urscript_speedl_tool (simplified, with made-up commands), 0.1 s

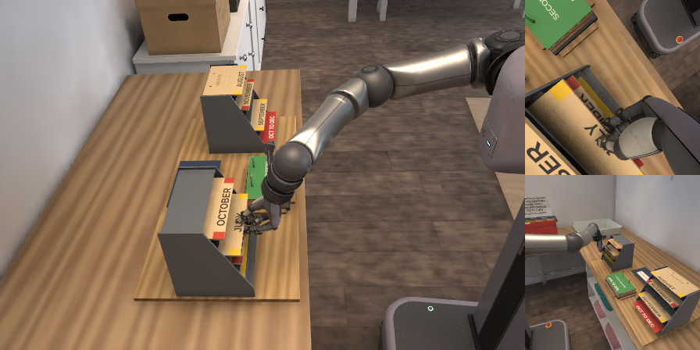R -81 664 651, -88 48 4, 48 88 -2, 0, tips 12 33 104, 20 45 106, 3 45 105, -9 34 50. Base. Camera 1561, -4 64 77, 100 6 0

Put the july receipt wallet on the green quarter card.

speedl(in_tool([-0.001, 0.050, -0.128, 0.50, 0.00, 0.02]), a=5)
rq_move(255)
set_thumb([0.000, 0.000, 0.000])
set_index([0.000, 0.000, 0.000])
set_middle([0.000, 0.000, 0.000])
set_ring([0.000, 0.000, 0.000])
set_base([0.000, 0.000, 0.00])
